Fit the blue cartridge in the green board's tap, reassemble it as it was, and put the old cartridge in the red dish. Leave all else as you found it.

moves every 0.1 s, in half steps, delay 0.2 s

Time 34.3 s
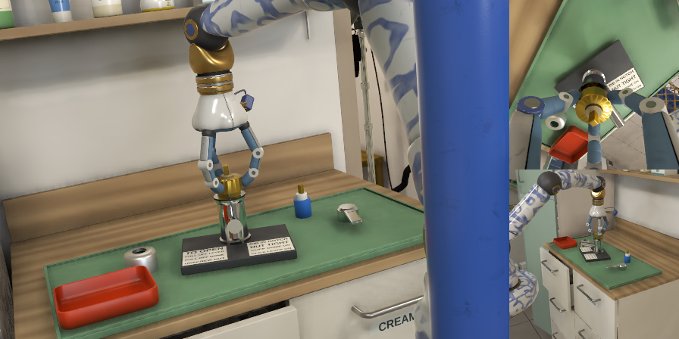C515 R480569495500600501551500414041t500471645i524514645m475515645e535497436

R500498500500530500500t500499500i501501500m499501500
R500498500500554500500t500496500i505503500m496502500
R500498500500582500500t500494501i506504501m494503501
R500500500500604500500
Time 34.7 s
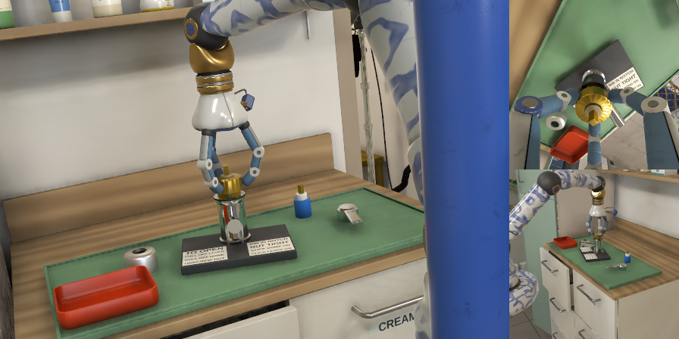C515 R480569495500600500544500410047t500468645i526515645m473517646e535497435

R500500500500612500500m497501501
R500500500500614500500
R500498500500616500500i501500500
R500498500498614499500
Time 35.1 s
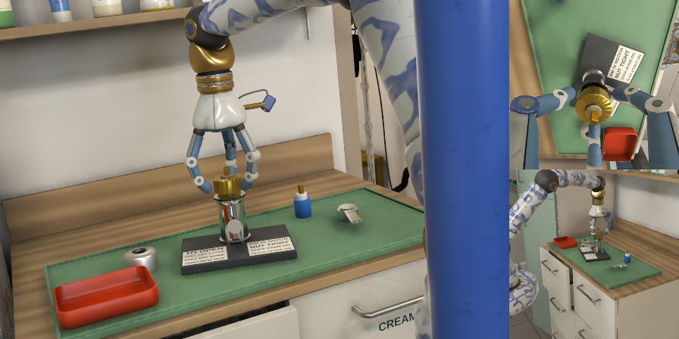C515 R480569495500600501477501403058t500463646i532519646m468519647e532495433

R498500499498616499500
R500500500500616500500
R500500500500614500500
R500498500500614500500
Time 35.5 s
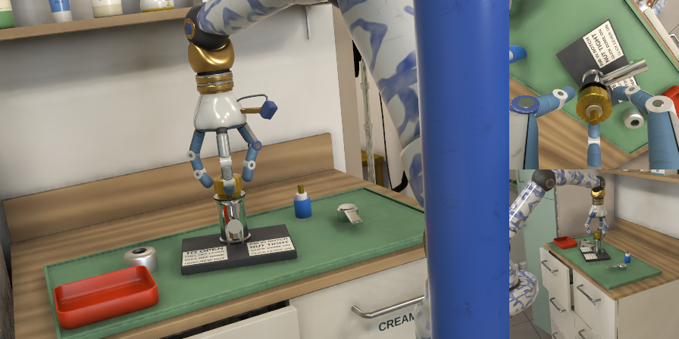C515 R480569495500600500412500452059t500462646i532519646m467519647e528494430

R500500500500614500500
R500500500500614500500
R500500500500614500500
R500500500500616500500
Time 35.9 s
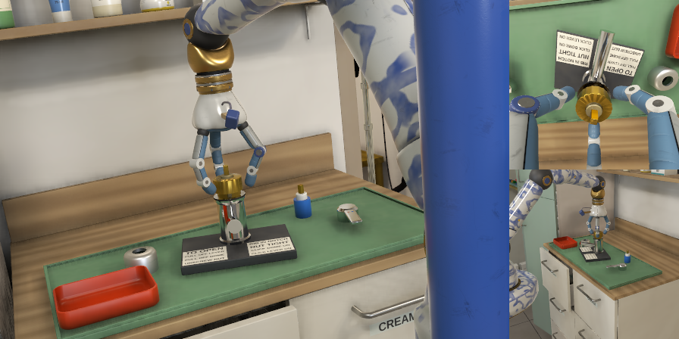C515 R480569495500600501406500533059t500462646i533519646m467519647e524493427

R500500500500614500500
R500498500500614500500
R500500500500616500500
R501500498500614500500
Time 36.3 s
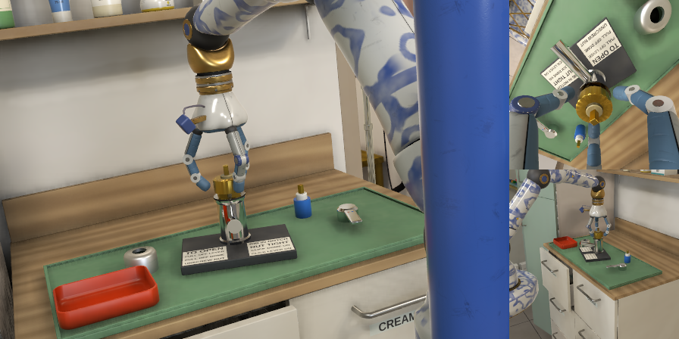C515 R480569495500600501461499592059t500462646i533519646m467519647e521492425

R500500500499614502500
R500498500499614502500
R500500500500614500500
R500500500500614500500
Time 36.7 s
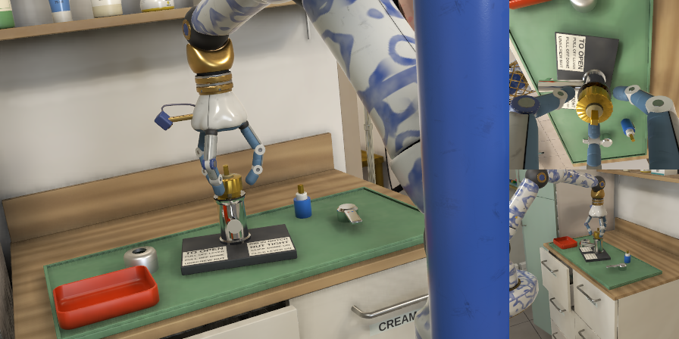C515 R480569495500600501542499591059t500462646i533519646m467519647e517492423

R500500500500616500500
R502500501500616500500
R500500500498614499500e488502496
R500500500498614499500
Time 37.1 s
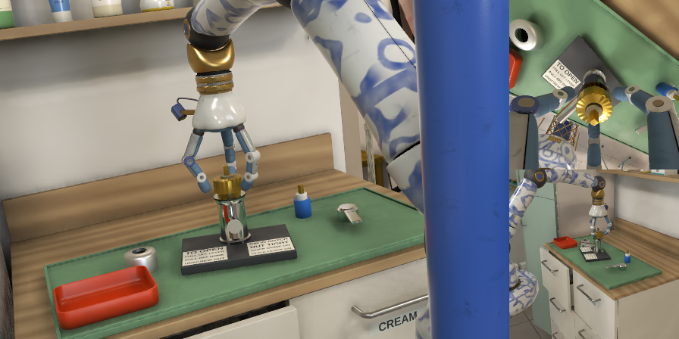C515 R480569495500600501596500529059t500462646i533519646m467519647e513493421

R500500500500614500500
R498498499500612500500t500502500i498499500m503499500
R500498500500594500500t500503500i496498499m505497499
R502500501500570500500t500511498i486492496m514492496
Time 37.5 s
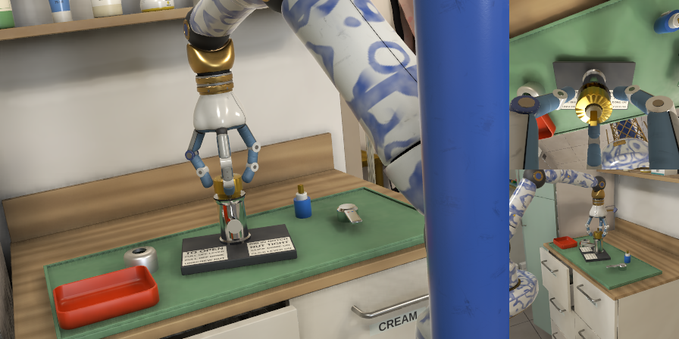C515 R480569495500600500586500449059t500462646i533519646m467519647e510493420

R500500500500542500500t500503500i497498500m503498500
R500500500500522500500t500503501i498499501
R500500500t500503500i496498500m505497499
Rt500517494i478488491m522486490
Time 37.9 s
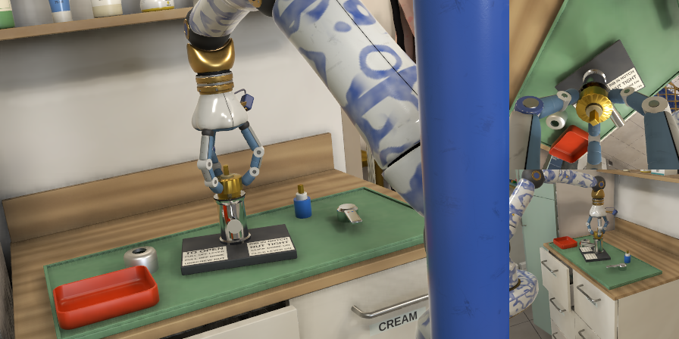C515 R480569495500600501547501412045t500469645i526515645m474516646e508494419

Rt500529486i465480478m536479477
Rt500531483i462479473m538478473
R500498500500494500500t500528486i465481477m535479476
R500498500500470500500t500527487i467481479m534479478
